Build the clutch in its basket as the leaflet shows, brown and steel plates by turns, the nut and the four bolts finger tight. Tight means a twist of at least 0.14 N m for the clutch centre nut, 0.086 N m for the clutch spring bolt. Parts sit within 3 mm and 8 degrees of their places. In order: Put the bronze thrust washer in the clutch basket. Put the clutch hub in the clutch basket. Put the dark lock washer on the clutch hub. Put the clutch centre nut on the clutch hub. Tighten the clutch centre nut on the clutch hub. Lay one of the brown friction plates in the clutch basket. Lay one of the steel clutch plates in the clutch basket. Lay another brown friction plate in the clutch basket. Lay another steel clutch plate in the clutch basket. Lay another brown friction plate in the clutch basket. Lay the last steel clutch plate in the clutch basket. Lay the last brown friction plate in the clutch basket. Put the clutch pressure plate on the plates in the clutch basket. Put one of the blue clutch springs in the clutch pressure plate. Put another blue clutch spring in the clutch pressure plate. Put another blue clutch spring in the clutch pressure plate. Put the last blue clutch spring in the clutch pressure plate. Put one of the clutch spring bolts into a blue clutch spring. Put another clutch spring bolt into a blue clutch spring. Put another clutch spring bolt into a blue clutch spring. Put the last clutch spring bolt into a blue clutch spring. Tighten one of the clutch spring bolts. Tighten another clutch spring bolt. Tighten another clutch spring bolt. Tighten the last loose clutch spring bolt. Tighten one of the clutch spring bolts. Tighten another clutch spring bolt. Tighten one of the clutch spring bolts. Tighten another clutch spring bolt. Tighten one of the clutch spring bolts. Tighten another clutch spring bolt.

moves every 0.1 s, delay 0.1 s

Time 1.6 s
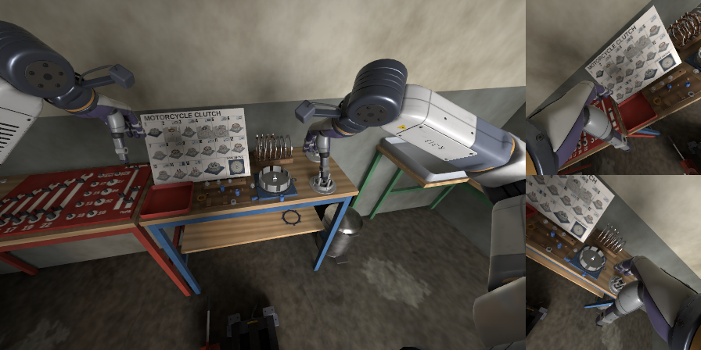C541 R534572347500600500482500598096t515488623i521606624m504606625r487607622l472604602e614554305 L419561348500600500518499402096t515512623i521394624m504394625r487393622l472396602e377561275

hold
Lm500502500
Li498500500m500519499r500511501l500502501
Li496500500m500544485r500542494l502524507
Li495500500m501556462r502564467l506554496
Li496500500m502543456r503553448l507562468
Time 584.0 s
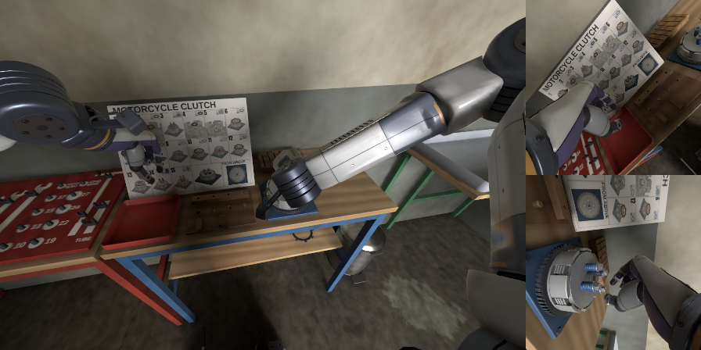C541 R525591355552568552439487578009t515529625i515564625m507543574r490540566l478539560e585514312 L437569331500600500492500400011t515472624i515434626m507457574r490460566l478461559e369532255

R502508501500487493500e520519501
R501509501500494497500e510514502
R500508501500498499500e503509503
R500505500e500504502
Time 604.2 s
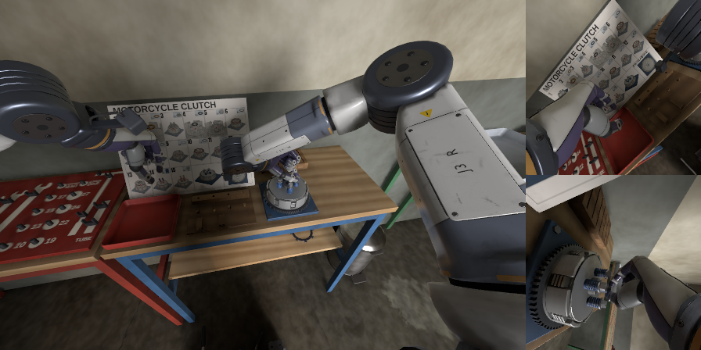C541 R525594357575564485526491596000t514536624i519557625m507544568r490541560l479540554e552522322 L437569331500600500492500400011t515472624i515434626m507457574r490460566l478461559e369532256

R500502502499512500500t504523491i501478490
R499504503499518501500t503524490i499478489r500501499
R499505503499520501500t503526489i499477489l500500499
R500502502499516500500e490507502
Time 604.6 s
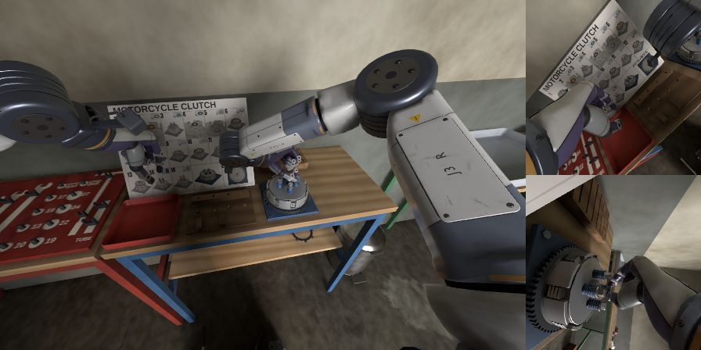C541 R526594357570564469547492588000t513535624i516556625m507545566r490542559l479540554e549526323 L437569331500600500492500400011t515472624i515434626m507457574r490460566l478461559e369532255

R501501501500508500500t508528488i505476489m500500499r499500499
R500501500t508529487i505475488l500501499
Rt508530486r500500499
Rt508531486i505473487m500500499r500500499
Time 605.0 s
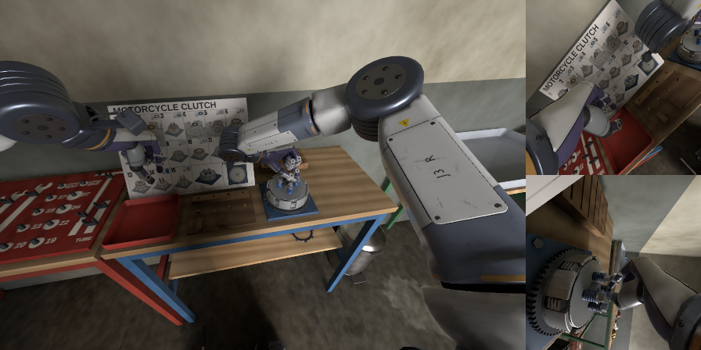C541 R525594357568564464553492584000t513536624i516556625m507545566r490542558l478541553e547526324 L437569331500600500492500400011t515472624i515434626m507457574r490460566l478461559e369532256

Rt509532485i506473486
Rt509533484i506472485m500500499r500501499
R500501500t509534483i506471484m500500499r500501499l500500499
hold
Rt507527488i505476489
Rt502510497i501492497
Rt500499500i500501500l500500501
Rt500497500i500503500
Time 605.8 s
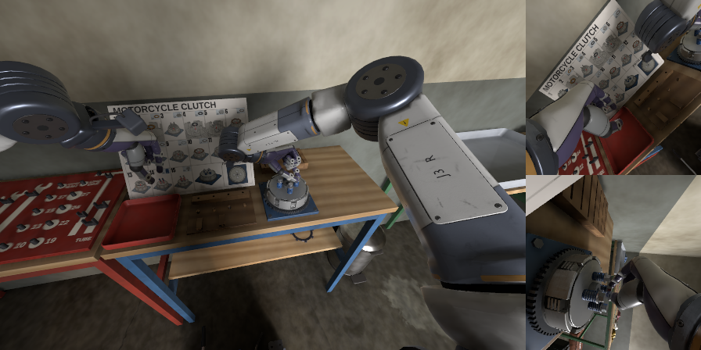C541 R525594357568564464553492584001t513535624i516557625m507545564r490543557l478541551e547526324 L437569331500600500492500400011t515472624i515434626m507457574r490460566l478461559e369532256

Rt500495500i499505500
Rt502494500i499507500m500500502r500498504l501499503
Rt503495500i499507500m500497505r500499504
Rt502498500i499504500m500499507r500498506l500500503
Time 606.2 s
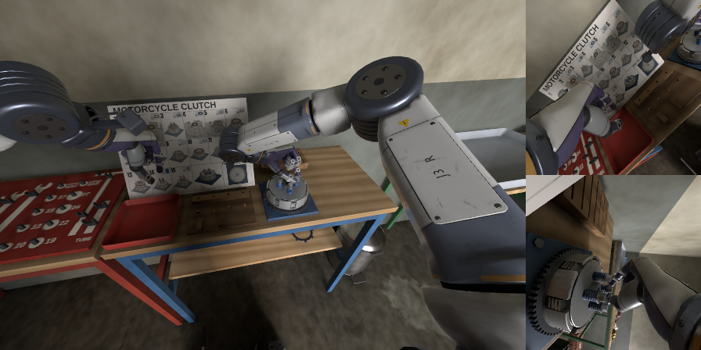C541 R525595357568564464553492584009t513530624i515563625m507544565r490542559l478541554e547526324 L437569331500600500492500400011t515472624i515434626m507457574r490460566l478461559e369532255

Rt501500500i500501500m500500505r500499505l501499504
Ri500499500m500501504r500498503
Rt500501500r500500502l501499503
Rm499500502r500500502
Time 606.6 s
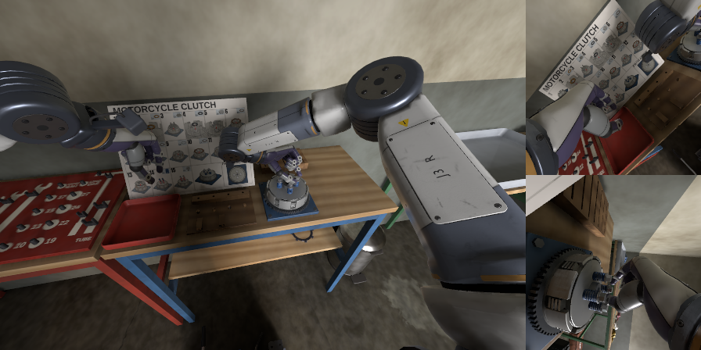C541 R525595357568564464553492584011t515529624i515565625m507543572r490540564l479539558e547526324 L437569331500600500492500400011t515472624i515434626m507457574r490460566l478461559e369532255

Rm499500502l500500501
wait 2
R499500498500486500500
R498500496500471500500
R499499494500464500500
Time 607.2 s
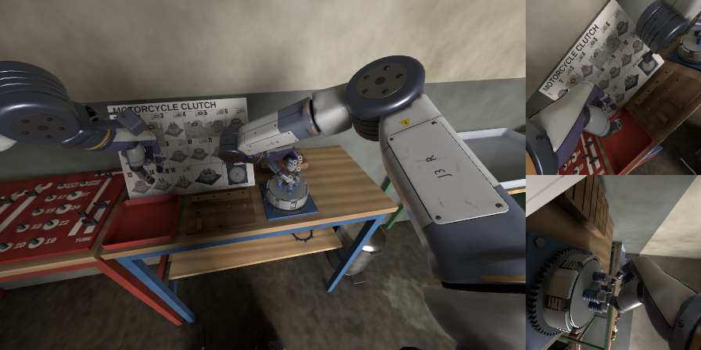C541 R525595357572564473541492591009t515529624i515565625m506543574r490540566l479539559e549523322 L437570331500600500492500400011t515472624i515434626m507457574r490460566l478461559e369532255

R500500494500464500500
R501501494500464500500
R501501495500465500500t501498500
R501501495500465500500
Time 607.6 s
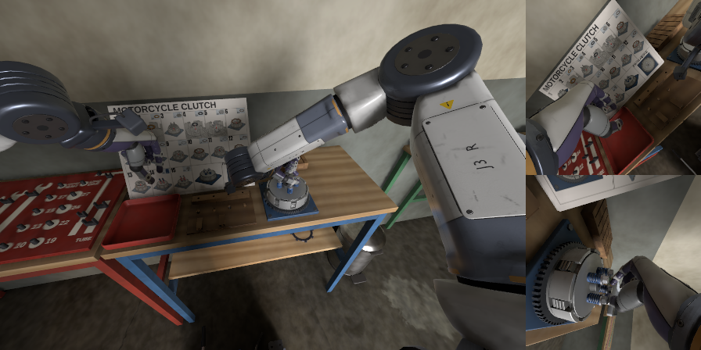C541 R525595356576564513490492599009t514530624i515565625m506543574r490540566l479539559e560515319 L437569331500600500492500400011t515472624i515434626m507457574r490460566l478461559e369532256

R502501495499464500500t501499500e544494490
R503500495499465501500e557505490
R504500496500467501500t500501500e563517490
R502500498500479500500e544515493
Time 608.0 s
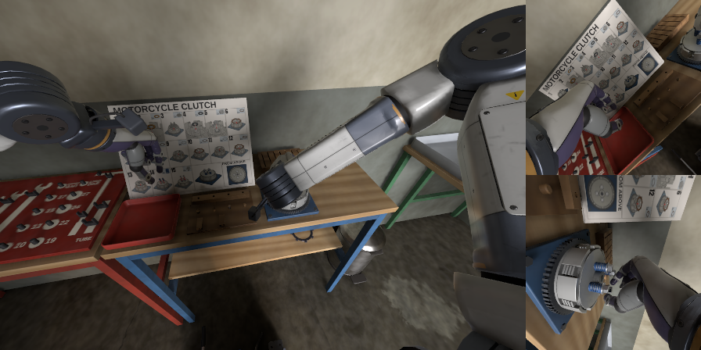C541 R525594356563564544448492585010t515529624i515565625m506543574r490540566l479539559e575514316 L437569331500600500492500400011t515472624i515434626m507457574r490460566l478461559e369532256

R501500500500492500500
hold
hold
hold
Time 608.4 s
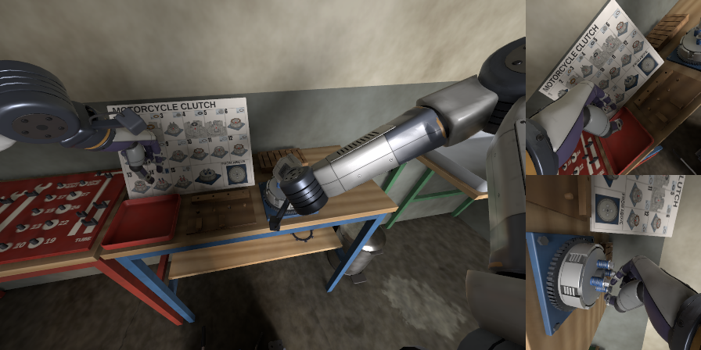C541 R526594355553564556432492573010t515529624i515565625m506543574r490540566l479539559e586518314 L437569331500600500492500400011t515472624i515434626m507457574r490460566l478461559e369532255

hold
hold
hold
R499500500t500504500i500496500
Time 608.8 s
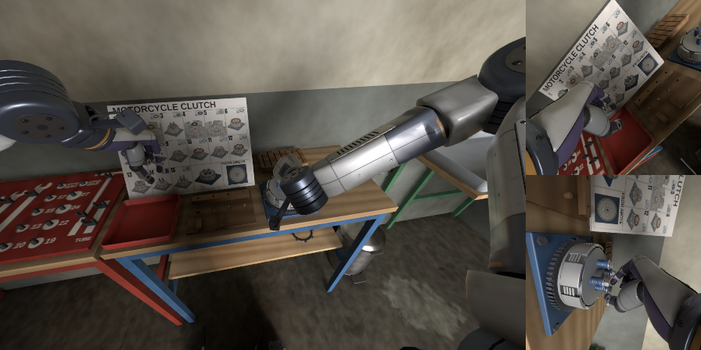C541 R525594356553564555433492573010t515529624i515565625m506543574r490540566l479539559e586518314 L437569331500600500492500400011t515472624i515434626m507457574r490460566l478461559e369532255

hold
Rt500504500
Rt500498500i500496500
Rt500498500i500496500
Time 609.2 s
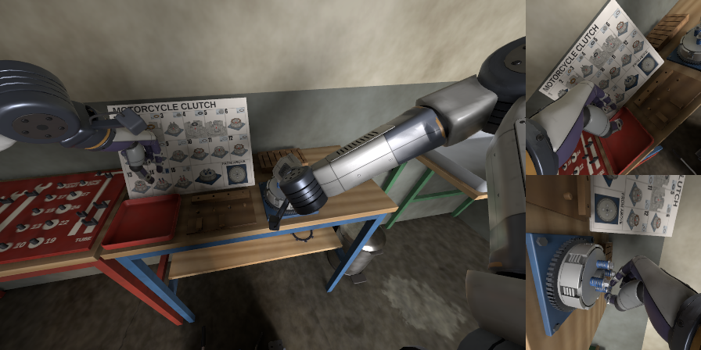C541 R525594356553564555433492574006t515531624i515562625m506543574r490540566l479539559e586518314 L437569331500600500492500400011t515472624i515434626m507457574r490460566l478461559e369532256

Ri500496500
hold
R500500500500501500500t501509498i501494498m500500499r500500499
R499500501500508500500m500500498r500500497l500500498
R499501502500516500500i501494498m500500497
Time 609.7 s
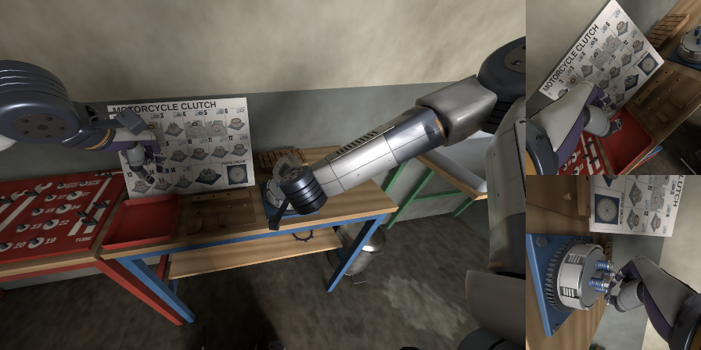C541 R525594356553564555433492574005t515530624i516558625m506543574r490540566l479539559e585518314 L437569331500600500492500400011t515472624i515434626m507457574r490460566l478461559e369532255

R498501502500520500500t501507498i501493498m500500497r500500497l500500497
R498501502500519500500t502508498i501492497m500500497r500500497
R499501501500512500500t503509497i502491497m500500497l501501498
Rt503511497m500500497r500501498
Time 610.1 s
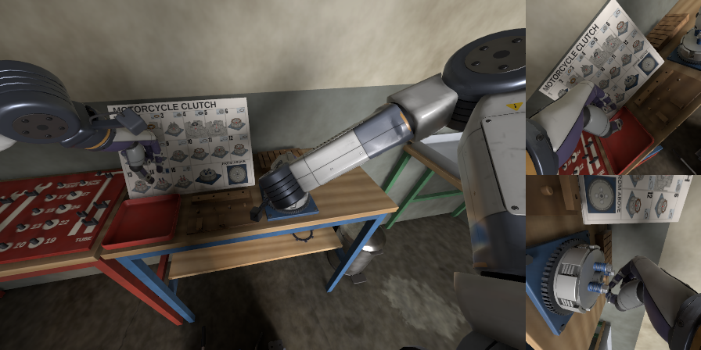C541 R525594356566564539455492589002t513533624i516556625m506544570r490540562l478539556e574519318 L437569331500600500492500400011t515472624i515434626m507457574r490460566l478461559e369532255

Rt504513497i502490497l500501499
Rt504513496i502489496
Rt504514496i502487495
Rt504516495i502485494
Rt504517494i502484494
Rt504518494i502483494
Rt505519493i503482493r500501499l501500499
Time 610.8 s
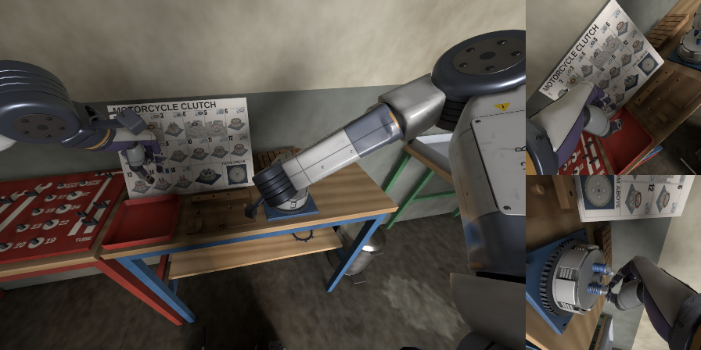C541 R525594356567564538457491590001t514534624i517556625m506544568r490541561l478541555e573519319 L437569331500600500492500400011t515472624i515434626m507457574r490460566l478461559e369532256

R500501500500504500500t505520493i503481492m500500499
R500502501499512500500t505522492i502480491
R498504502498518500500t503523491i498479490r500500499
R497506502498520499500t503524490i496480489
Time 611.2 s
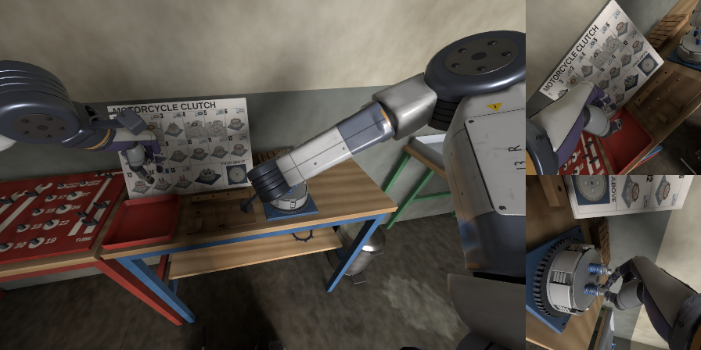C541 R525593356571564528471491595000t514534624i522554625m506544567r490542560l479541554e568520320 L437569331500600500492500400011t515472624i515434626m507457574r490460566l478461559e369532256

R499505502499516499500t507525490i499479489m500501499l500500499
R501503501499508500500t509526489i501478489r499500499
hold
Ri505477489m500500499
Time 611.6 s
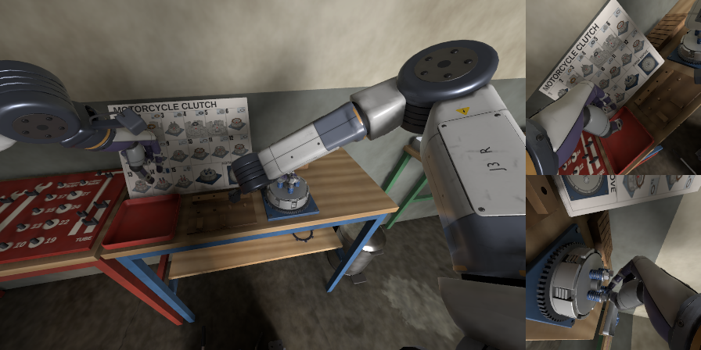C541 R525594356575564517485492599000t516537623i517554625m506545566r490542559l479541553e564522322 L437569331500600500492500400011t515472624i515434626m507457574r490460566l478461559e370532256

Rt505524489i505475487r500501499
hold
Rt505525489i506474486m500500499r500501499l500501499
Rt505526488i506473485
Rt505527487i506472484m500500499r500500499
R501500500i507471483m500500499l500500499
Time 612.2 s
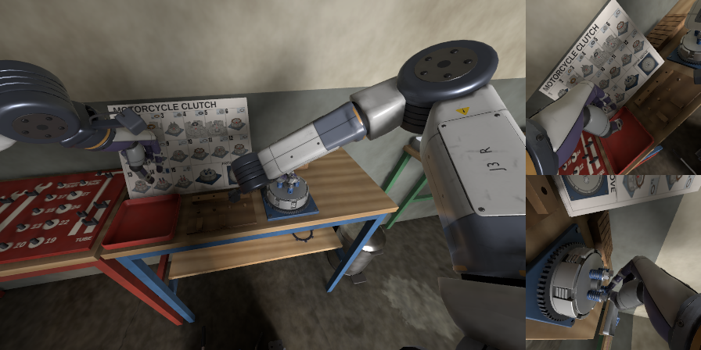C541 R524594356575564517485492599000t516538623i516555625m506545565r490542558l478542552e564522322 L437569331500600500492500400011t515472624i515434626m507457574r490460566l478461559e369532256

Rt505528486i507470482r500501499
hold
Rt501521490i505476487m500500499
Rt500517492i504481490
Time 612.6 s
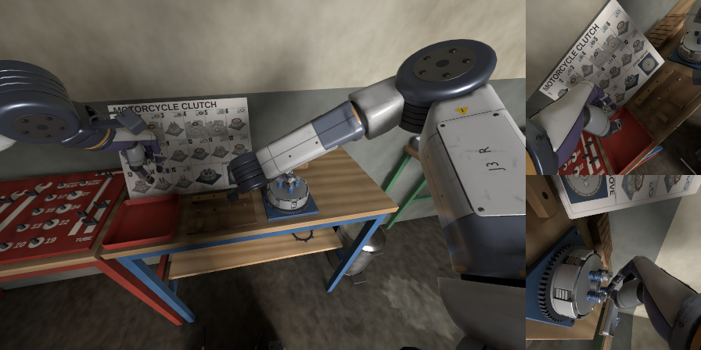C541 R523594356575564517485492599000t518542622i517552624m506545563r490543557l478541551e563521322 L437569331500600500492500400011t515472624i515434626m507457574r490460566l478461559e370532256

Rt499514494i503483492m500500501r500499500l500500501
Rt499506497i502492496m500499503r500499502l501499502
Rt498493501i499506500m500499504r500497504l501498505
Rt497486502i498513502m500499508r500498507l501498507
Ri497513502r500499506
Rt498489502i498511502m500500505r500500504
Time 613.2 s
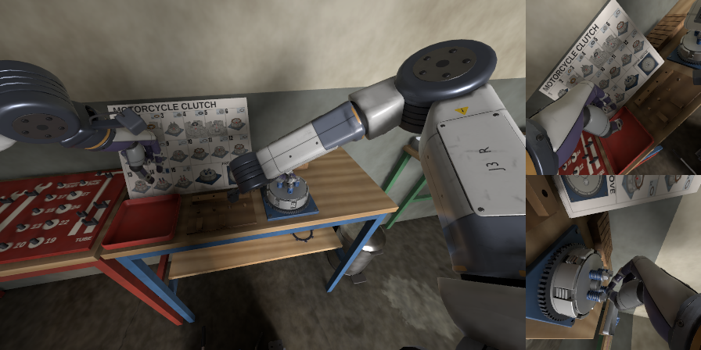C541 R524594356575564516485492599000t517537622i517556624m506544568r490540561l479539556e563521322 L437569331500600500492500400011t515472624i515434626m507457574r490460566l478461559e369532256

Rt499496501i499504501m500500502r500500502
Rt500499501m500500502r500500502l500500501
Rt500501500
Rr500500501
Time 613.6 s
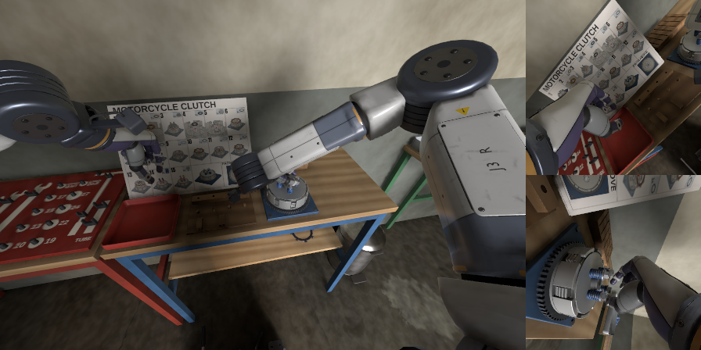C541 R524594356575564516485492599012t515528624i515566626m506543574r490540566l478539560e564521322 L437569331500600500492500400011t515472624i515434626m507457574r490460566l478461559e369532256

Rt500501500
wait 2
R501498501
R503496501
R503494500
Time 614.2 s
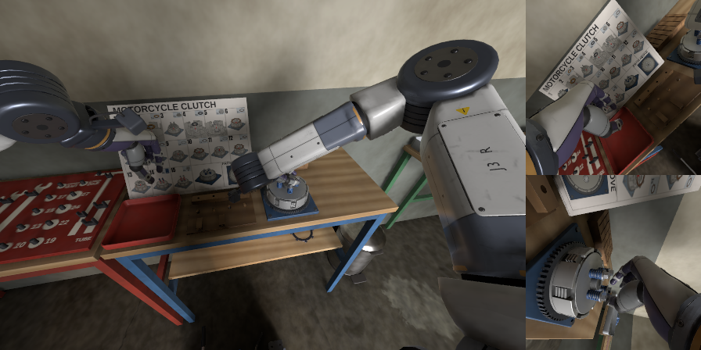C541 R524594356575564517485492599011t515529624i515566626m506543574r490540566l478539560e564521322 L437569331500600500492500400011t515472624i515434626m507457574r490460566l478461559e369532255

R501494499500498500500
R501496498500487500500
R501499497500474500500
R503500496500468500500
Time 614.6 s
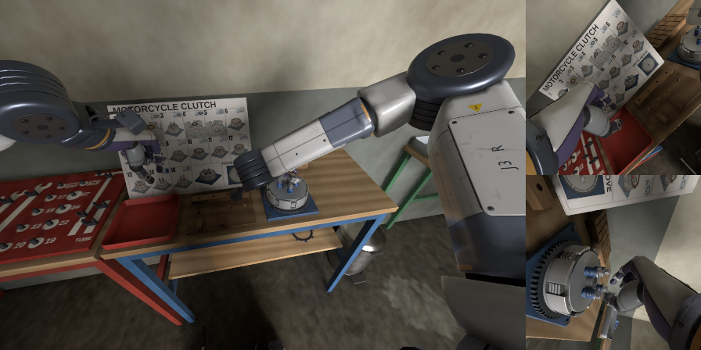C541 R525592356574564522478492597011t515529624i515566626m506543574r490540566l478539560e567519320 L437569331500600500492500400011t515472624i515434626m507457574r490460566l478461559e369532255

R503500496500469500500
R502503497500480500500
R500506499
R499508500
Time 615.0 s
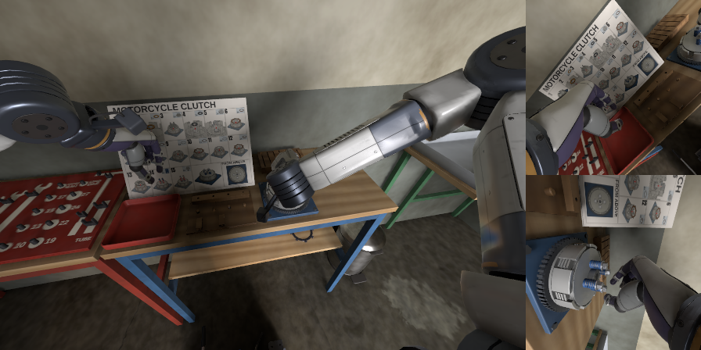C541 R525592356559564549442492581011t515529624i515566626m506543574r490540566l478539560e581517315 L437569331500600500492500400011t515472624i515434626m507457574r490460566l478461559e369532256

R499507500500500500500
hold
R501501500
hold
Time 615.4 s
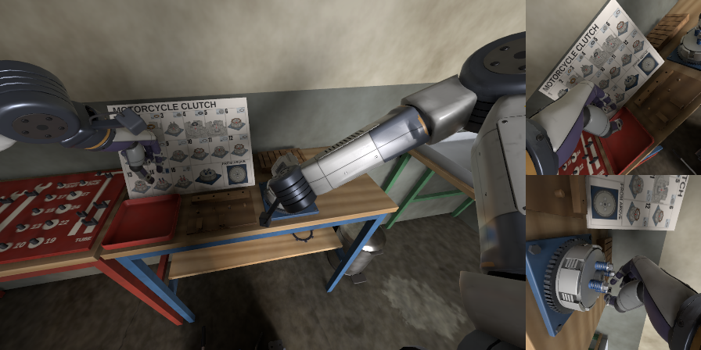C541 R525594356559564550441492580011t515529624i515566626m506543574r490540566l478539560e581518316 L437569331500600500492500400011t515472624i515434626m507457574r490460566l478461559e369532256

hold
Ri500499499
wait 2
Rt500501500
hold
Rt500505500i500497501
hold
R501500500t500505500
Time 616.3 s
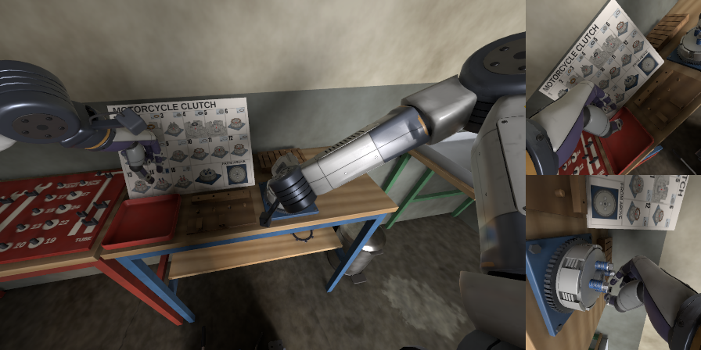C541 R525594356559564550441492580009t515530624i515565625m506543574r490540566l478539560e581518316 L437569331500600500492500400011t515472624i515434626m507457574r490460566l478461559e369532256

Rt500499500i501494500
Ri501494500
Ri501494500
Rt501508498i501493497
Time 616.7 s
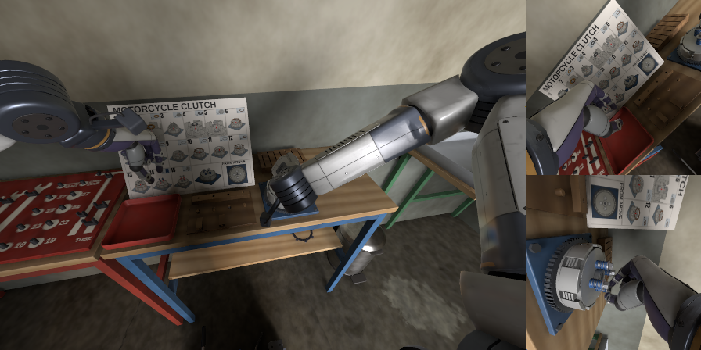C541 R525594356559564550441492580006t515531625i516560627m506543574r490540566l478539560e581518316 L437569331500600500492500400011t515472624i515434626m507457574r490460566l478461559e369532256

R500501500t502517495i503485493m500500497r500500497l501500497
R500501500500504500500t502519494i503483492
R499501501500512500500m500500497r500500497
R498501502499518500500i502482493m500500497r500500497l500500497
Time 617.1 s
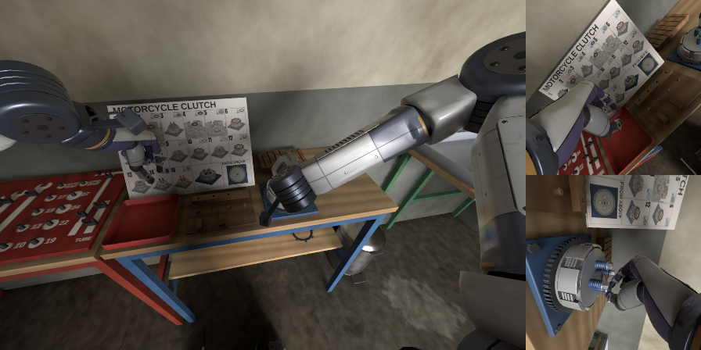C541 R525594356561564548444492582000t514535624i517557625m506544572r490540563l479539557e578519317 L437569331500600500492500400011t515472624i515434626m507457574r490460566l478461559e369532256

R498501503499521500500t503516495i503481493m500500497r500500497
R499501502500517500500t504518494i503481492m500500497
Rt505520493i504481492m500500497r500501498l500501499
Rt505522492l500501499
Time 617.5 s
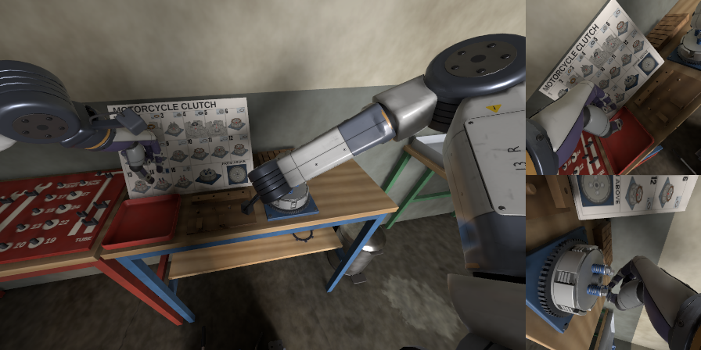C541 R525594356570564531466492594001t513534624i516555625m506544569r490540561l479539555e570520320 L437569331500600500492500400011t515472624i515434626m507457574r490460566l478461559e369532255

Rt506523491i504480491
Rt506524490i504479490m500500499r500501499l500501499
hold
Rt506525490i504477489m500501498r500501499
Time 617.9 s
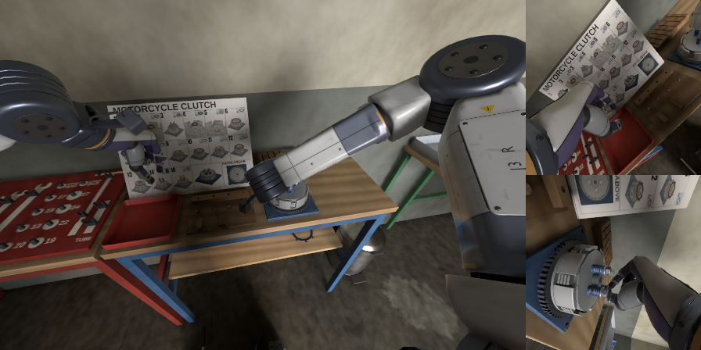C541 R525594356570564531466492594000t513535624i516556625m506544567r490541559l478541554e570520320 L437569331500600500492500400011t515472624i515434626m507457574r490460566l478461559e369532255

Rt506526489i504475488
Rt506527488i504474487r500500499l500500499
R500501499499502500500
R500501501499508500500t506529487i504473486m500500499r499500499
R499502502500514500500i505471485
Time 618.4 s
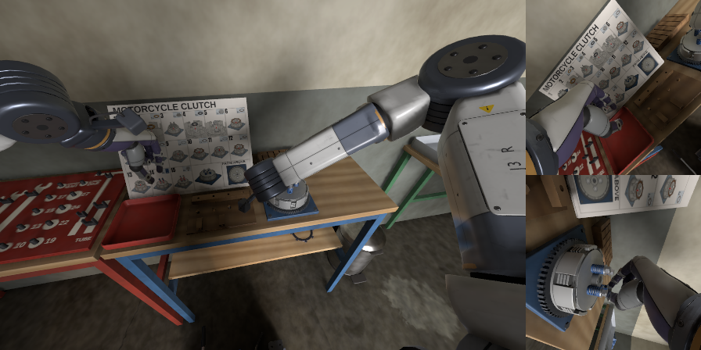C541 R525594356572564527471492595000t514535624i517556625m506545565r490542558l478541553e569520320 L437569331500600500492500400011t515472624i515434626m507457574r490460566l478461559e369532255

R499501501500511500500t507531485i505471484r500501499l501501499
R500501500
Rt508533484i506470483m500500499r500501499
Rt509534483l500500499
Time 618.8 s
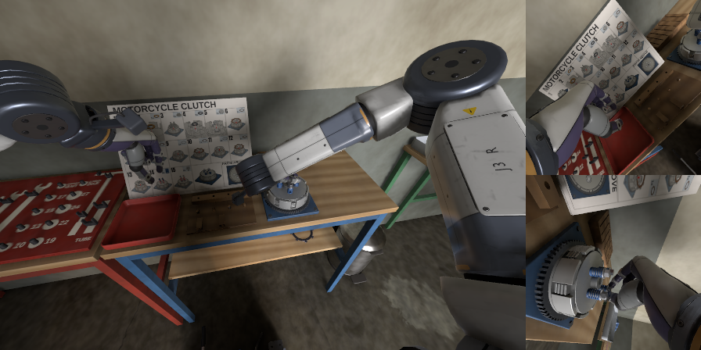C541 R525594356574564520480492598000t513535624i516555625m506545564r490543557l479542552e566522321 L437569331500600500492500400011t515472624i515434626m507457574r490460566l478461559e369532255

hold
hold
hold
R500501501499509500500
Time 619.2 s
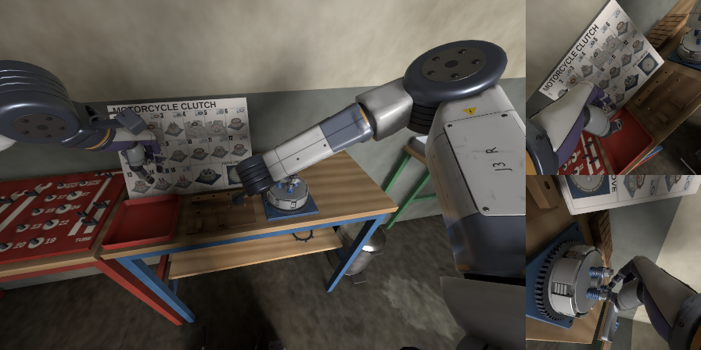C541 R525594356574564520480492598000t514535624i517556625m506545564r490543557l478542551e566522321 L437569331500600500492500400011t515472624i515434626m507457574r490460566l478461559e369532255

R500501502499516500500
R499501501500512500500
hold
R500501499500501500500
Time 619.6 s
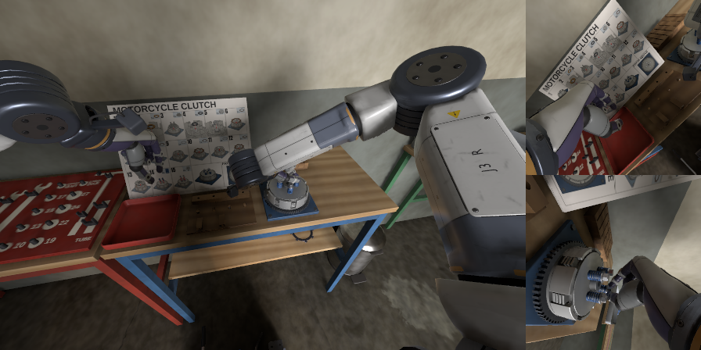C541 R525594356576564509495492600000t514535624i517556625m506545564r490543557l478542551e562523322 L437569331500600500492500400011t515472624i515434626m507457574r490460566l478461559e369532255

hold
hold
R500501501499508500500e488495499
R500501502499515500500
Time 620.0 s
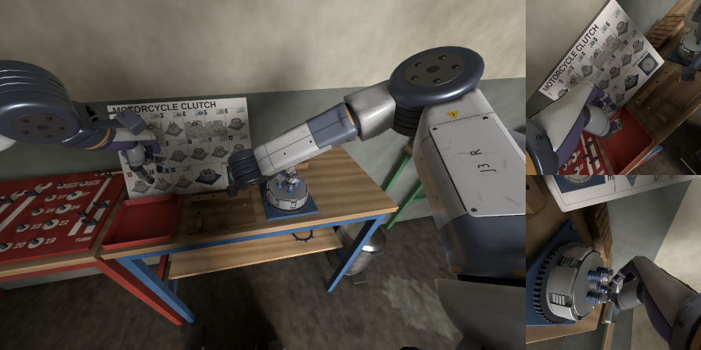C541 R525594356576564508497492600000t514535624i517556625m506545564r490543557l478542551e562523322 L437569331500600500492500400011t515472624i515434626m507457574r490460566l478461559e369532255

R499501501500512500500e485499500
R500501500500505500500
hold
Rt510534482m500500499r500500499
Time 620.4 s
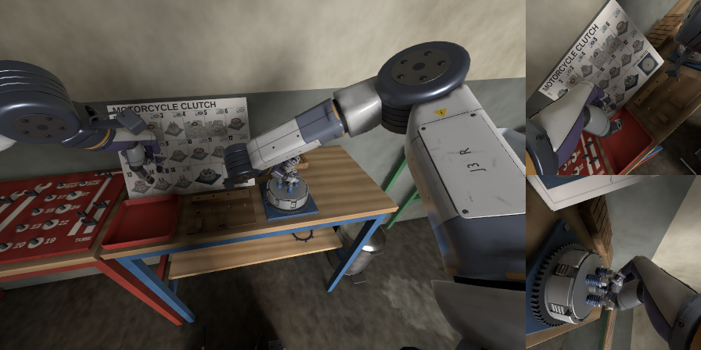C541 R525594356577564497510492599000t514535624i517556625m506545563r490543556l478542551e556522322 L437569331500600500492500400011t515472624i515434626m507457574r490460566l478461559e369532255

hold
hold
R500500500
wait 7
Rt507525489i504478490
Rt502508498i501493498
Rt500499500i500501500
Rt500497500i500503500
Rt501495500i500505500m500500501r500500501
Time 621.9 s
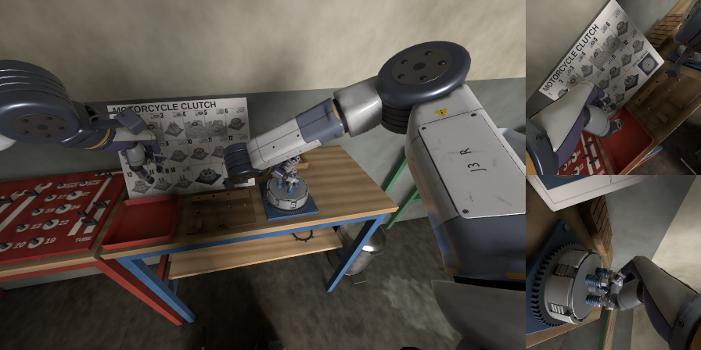C541 R525594357577564497510492599003t513533624i516557625m507545563r490543556l478542551e557522322 L437569331500600500492500400011t515472624i515434626m507457574r490460566l478461559e369532255

Rt501495500i499507500m500500502r500498503l500499501
Rt501497500i499507500m500499507r500498506l501498505
Ri499504500m500499505r500500505l500498504
Ri499501500m500499507r500500503l501498504
